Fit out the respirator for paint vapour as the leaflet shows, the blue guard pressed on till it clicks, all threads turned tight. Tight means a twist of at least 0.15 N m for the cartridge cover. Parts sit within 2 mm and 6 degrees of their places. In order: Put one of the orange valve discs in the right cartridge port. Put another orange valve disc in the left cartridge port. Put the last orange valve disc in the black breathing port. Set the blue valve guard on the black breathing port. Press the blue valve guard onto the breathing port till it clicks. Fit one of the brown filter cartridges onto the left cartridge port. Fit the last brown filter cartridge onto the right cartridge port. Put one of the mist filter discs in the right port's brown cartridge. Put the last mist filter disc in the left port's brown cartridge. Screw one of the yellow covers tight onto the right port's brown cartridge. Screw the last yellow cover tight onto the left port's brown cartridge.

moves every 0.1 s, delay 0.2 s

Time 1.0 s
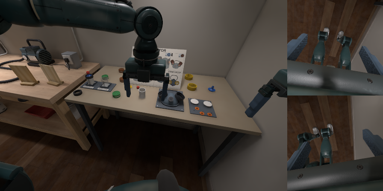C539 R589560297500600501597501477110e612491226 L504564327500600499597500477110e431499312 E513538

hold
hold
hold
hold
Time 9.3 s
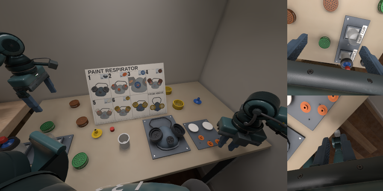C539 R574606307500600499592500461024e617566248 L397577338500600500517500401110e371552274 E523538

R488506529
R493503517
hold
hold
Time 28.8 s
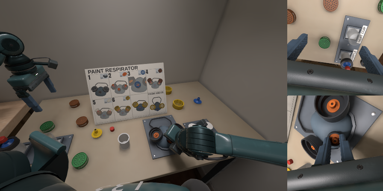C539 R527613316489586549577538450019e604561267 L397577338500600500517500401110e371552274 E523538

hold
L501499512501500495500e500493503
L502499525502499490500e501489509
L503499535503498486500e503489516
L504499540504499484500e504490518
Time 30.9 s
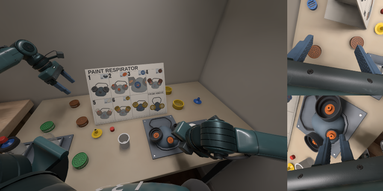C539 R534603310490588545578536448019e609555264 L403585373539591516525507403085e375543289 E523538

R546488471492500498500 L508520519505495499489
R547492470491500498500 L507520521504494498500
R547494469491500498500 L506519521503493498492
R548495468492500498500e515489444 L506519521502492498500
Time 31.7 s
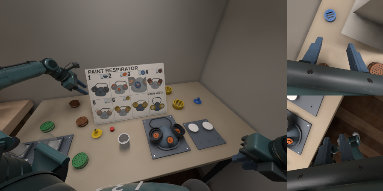C539 R573594284494597525579520442019e629544221 L410603390539586533543515411052e379542297 E523538

R545497466491500498500 L513519518499488495500e512499516
R545497465491500498500 L514519516498487494500e512499516
R545496465492500497500 L515519515498487494500e512501516
R544496464492500498500 L516519514498487494500e512505515
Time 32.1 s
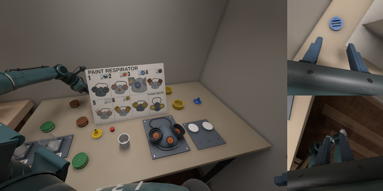C539 R592593270496599514579511440019e628543198 L415612398539584538558510419052e384543305 E523538

R541494465492500498500 L516518513498488494500e512504514
R533494472494500498500 L513515509498490495500
R523496481495500498500 L509510507499493497500
R512498489 L505506503
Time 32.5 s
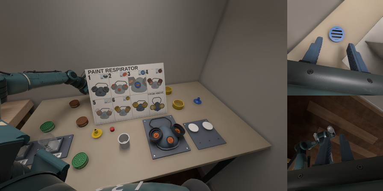C539 R610591255499600503580503440019e622542181 L421619403538582543572502431052e390543311 E523538

L502502501500499499500
hold
hold
L504507505
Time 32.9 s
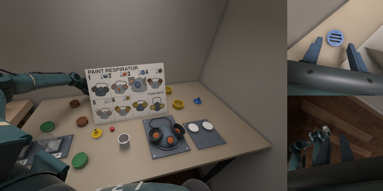C539 R614590251500600500580500440019e621542177 L423621405538581544576500435052e392544313 E523538

L509514509500500500497
L509516509
L505512507500500501497
L503507504
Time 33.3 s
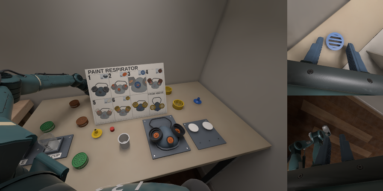C539 R614590251500600500580500440019e621542177 L426625407538581544576499435049e395546316 E523538

L502503502
L501502501
hold
hold
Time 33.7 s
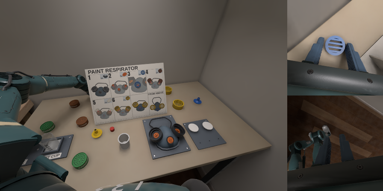C539 R614590251500600500580500440019e621542177 L427628408538582544576500435046e398548318 E523538

L500499500500500500497
hold
hold
L500501500500500500497
hold
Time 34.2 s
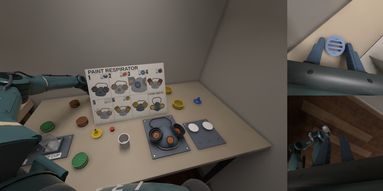C539 R614590251500600500580500440019e621542177 L427628409538582544576500435043e398548318 E523538

L500500500500500500497
hold
hold
hold
hold
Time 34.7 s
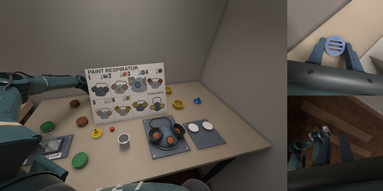C539 R614590251500600500580500440019e621542177 L427628409538582544576500435039e398548318 E523538

L496497496
L491493490
L482491479
L474492470
L468496463
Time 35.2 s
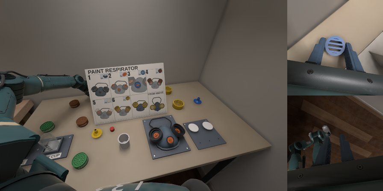C539 R614590251500600500580500440019e621542177 L423625404538582544576500435039e393546314 E523538

L467500461
L469504464
L473507469
L482508479
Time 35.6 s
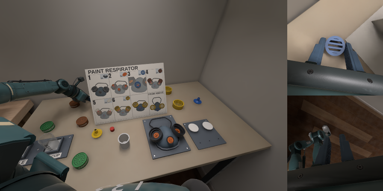C539 R614590251500600500580500440019e621542177 L409625388538581544576500435039e380545298 E523538

L490507488
hold
L499503499500500500511
hold
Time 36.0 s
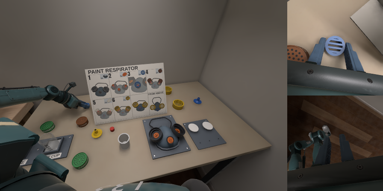C539 R614590251500600500580500440019e621542177 L404627382538581544576500435039e377545293 E523538

hold
hold
L500500500499500501500
L500500500494500505500
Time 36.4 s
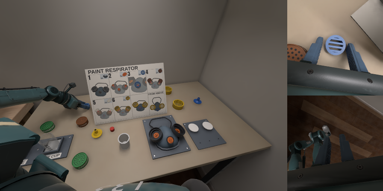C539 R614590251500600500580500440019e621542177 L404628382538581544576500435050e377545293 E523538

L501501500487500511500
L500502499479500518500
L499502499475500522500
L498501500476500521500
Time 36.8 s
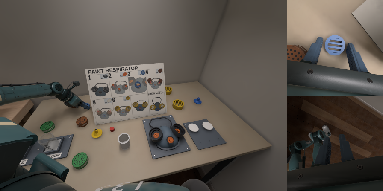C539 R614590251500600500580500440019e621542177 L404628382529590532576500434050e379545296 E523538

L499501499480500517500e530495537
L500500499488500511500
L500499500496500504500
hold
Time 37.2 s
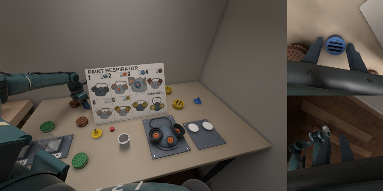C539 R614590251500600500580500440019e621542177 L404629381502600502575500434050e390544311 E523538

hold
L501500500500500500460
L501500500500500500460
L500500500500500500460
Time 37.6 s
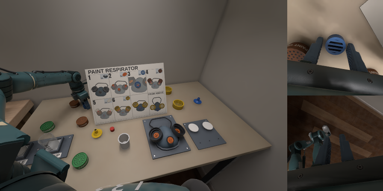C539 R614590251500600500580500440019e621542177 L403629381500600500576500435050e392543313 E523538

L500500500500500500460
hold
hold
L500490500
L499481498
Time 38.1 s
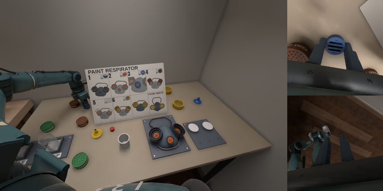C539 R614590251500600500580500440019e621542177 L404628381500600500576500435039e392543313 E523538

L495481487502503500500
L493485473503506501500
L495485461504508501500
L500484455505510502500
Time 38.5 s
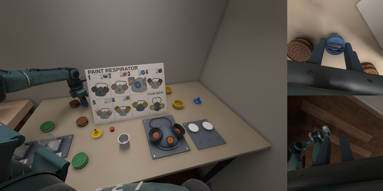C539 R614590251500600500580500440019e621542177 L403623379500600501574501433039e388541309 E523538

L509483454505510502500
L519483457505509502500
L529483462505508502500
L537485467505507502500
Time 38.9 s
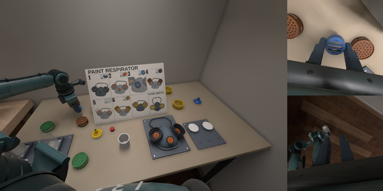C539 R614590251500600500580500440019e621542177 L403616361498600509565508424039e375544289 E523538

L542487472504505502500
L546488476504503501500
L548490480504502501500
L549492482503502501500
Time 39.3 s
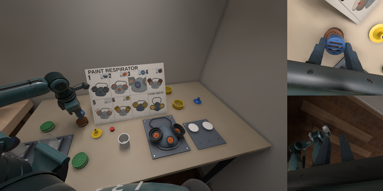C539 R614590251500600500580500440019e621542177 L418609347496598517557516419039e372546280 E523538

L550493484503501501500
L551494486504500500500
Re500501500 L551496486504500500500e527486546
L552497486503500500500e536482550
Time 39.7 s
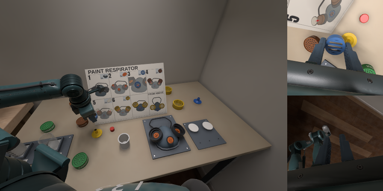C539 R614590251500600500580500440019e621542177 L439605339495597523554522419039e376543291 E523538

L552497487503500500500
L551499487504500500500
L551500486504500500500
L551501486503500501500
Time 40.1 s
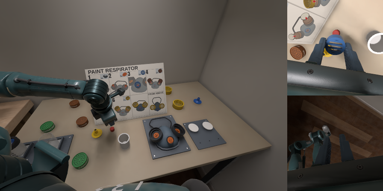C539 R614590251500600500580500440019e621543177 L461603333494596529554527420039e391536312 E523538

L552501486504500501500
L552502485504500500500e571495526
L551503483504501500500
L549503483504502501500
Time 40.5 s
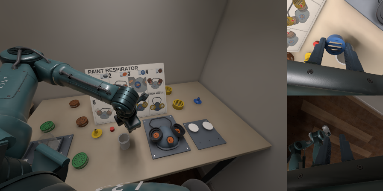C539 R614590251500600500580500440019e621543177 L483603327492594535554533422039e417534329 E523538

L550504481504503502500
L549505481505503502500
L549506480505504503500e567504492
L546506481505504503500
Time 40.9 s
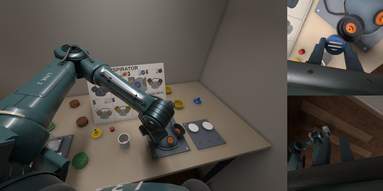C539 R614590251500600500580500440019e621543177 L504605320491591541551539424039e448534335 E523538

L537507485504504502500
L526507491503503501500
L514505497
L504501500500501500500
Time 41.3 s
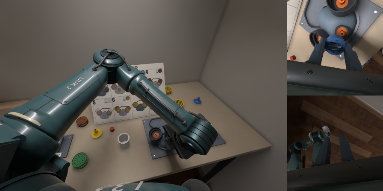C539 R614590251500600500580500440019e621543178 L523608312489587548545547424039e473536330 E523538

L500500500
hold
L500500501
L499502504
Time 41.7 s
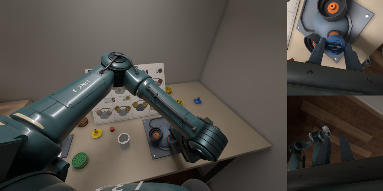C539 R614590251500600500580500440019e621543178 L527609311490587549544548424039e477537329 E523538

L498505507501500501500
L498509508
L498512507
L498512506
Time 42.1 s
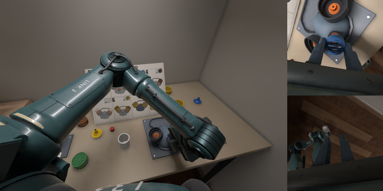C539 R614590251500600500580500440019e621543178 L527610313489586549544548424039e476538329 E523538

L499510506
L499508505
L499508505
L498510505
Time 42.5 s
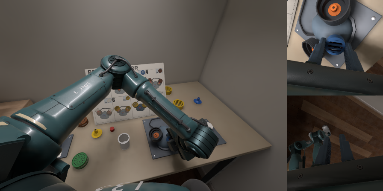C539 R614590251500600500580500440019e621543177 L526614315489586549543549424039e475540330 E523538

L498513507
hold
L498513506
L498513506
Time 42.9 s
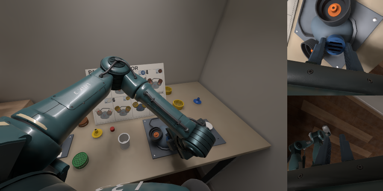C538 R614590252500600500580500440019e621543178 L526616317490586550543549425039e475541331 E523538

hold
L498512505
L498506502
L499501499
L500499498
L500497497499499500500
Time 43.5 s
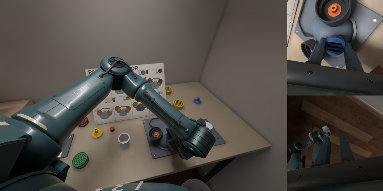C538 R614590251500600500580500440019e621543178 L526616317490586550543549425039e475541330 E523538

hold
hold
hold
L501492496e504492498
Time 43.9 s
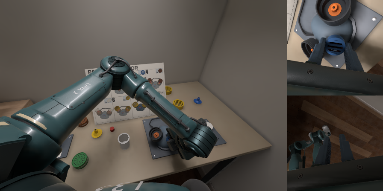C539 R614590251500600500580500440019e621543178 L526615316489586549544548424039e475541330 E523538

L502485492
L502488493
hold
hold
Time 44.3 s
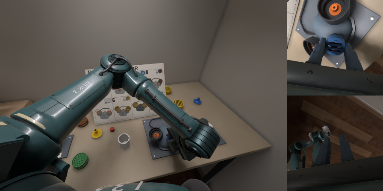C539 R614590251500600500580500440019e621543177 L526612314489586549544549424039e476539329 E523538

hold
L499505502
L498510505
L498511506
